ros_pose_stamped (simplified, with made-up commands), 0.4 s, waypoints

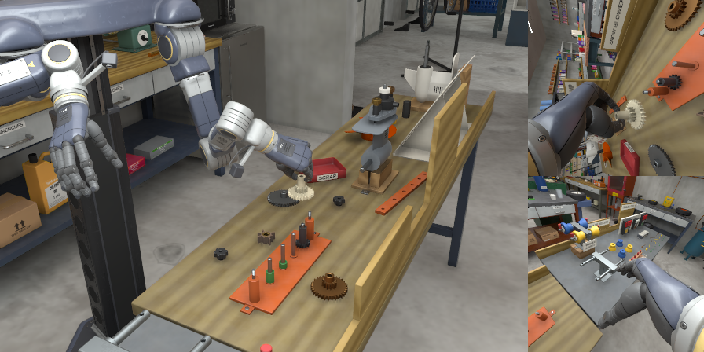R 443 -221 324, 40 24 -88, 64 -77 8, 96, tips 15 -12 123, 21 106 124, 4 106 125, -13 107 122, -28 104 102. L 476 259 159, -24 57 -78, -92 -39 0, 7, tips 15 -31 124, 15 -61 125, 6 -45 63, -11 -43 56, -22 -42 51. Base. Camera 1270 -583 735, -66 60 -44, 68 73 -2
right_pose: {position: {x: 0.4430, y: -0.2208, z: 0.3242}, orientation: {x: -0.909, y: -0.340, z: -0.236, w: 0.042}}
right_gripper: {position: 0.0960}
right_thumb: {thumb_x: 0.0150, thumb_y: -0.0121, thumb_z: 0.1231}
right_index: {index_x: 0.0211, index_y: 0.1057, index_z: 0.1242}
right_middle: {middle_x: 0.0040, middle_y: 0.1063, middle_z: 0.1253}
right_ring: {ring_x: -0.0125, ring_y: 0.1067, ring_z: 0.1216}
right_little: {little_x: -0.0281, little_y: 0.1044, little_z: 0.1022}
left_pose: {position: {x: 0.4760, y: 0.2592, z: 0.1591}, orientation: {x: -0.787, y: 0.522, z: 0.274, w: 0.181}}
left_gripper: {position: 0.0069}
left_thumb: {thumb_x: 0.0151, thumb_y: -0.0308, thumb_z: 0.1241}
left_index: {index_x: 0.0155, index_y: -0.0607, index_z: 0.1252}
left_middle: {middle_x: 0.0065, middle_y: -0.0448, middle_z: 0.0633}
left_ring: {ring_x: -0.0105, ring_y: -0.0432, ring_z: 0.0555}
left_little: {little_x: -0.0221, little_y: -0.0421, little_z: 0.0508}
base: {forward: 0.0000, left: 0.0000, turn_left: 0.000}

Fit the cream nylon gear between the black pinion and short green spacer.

right_pose: {position: {x: 0.4429, y: -0.2211, z: 0.3243}, orientation: {x: -0.909, y: -0.340, z: -0.237, w: 0.042}}
right_thumb: {thumb_x: 0.0149, thumb_y: -0.0120, thumb_z: 0.1231}
right_index: {index_x: 0.0211, index_y: 0.1056, index_z: 0.1243}
right_ring: {ring_x: -0.0126, ring_y: 0.1067, ring_z: 0.1216}
left_pose: {position: {x: 0.5364, y: 0.1715, z: 0.1572}, orientation: {x: -0.730, y: 0.600, z: 0.254, w: 0.207}}
left_gripper: {position: 0.0000}
left_thumb: {thumb_x: 0.0159, thumb_y: -0.0402, thumb_z: 0.1214}
left_index: {index_x: 0.0167, index_y: -0.0513, index_z: 0.1222}
left_middle: {middle_x: 0.0064, middle_y: -0.0448, middle_z: 0.0632}
left_ring: {ring_x: -0.0103, ring_y: -0.0427, ring_z: 0.0556}
left_little: {little_x: -0.0216, little_y: -0.0416, little_z: 0.0514}
base: {forward: -0.0001, left: -0.0001, turn_left: 0.000}
